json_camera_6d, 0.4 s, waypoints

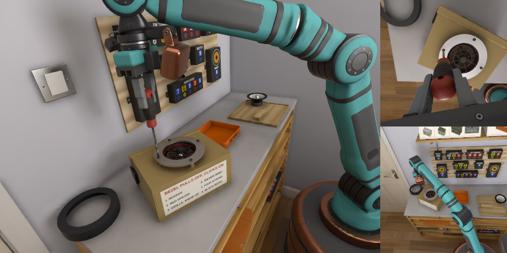R -106 -64 498, 10 88 46, 35 -46 82, 30. Camera 1301, -10 -88 -46
{"arm": {"position": [-0.106, -0.064, 0.498], "rotation": [-0.933, -0.079, 0.350, 0.345, -0.462, 0.817], "gripper": 0.030}}

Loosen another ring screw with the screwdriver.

{"arm": {"position": [-0.108, -0.069, 0.495], "rotation": [-0.847, -0.161, 0.507, 0.520, -0.446, 0.728], "gripper": 0.021}}
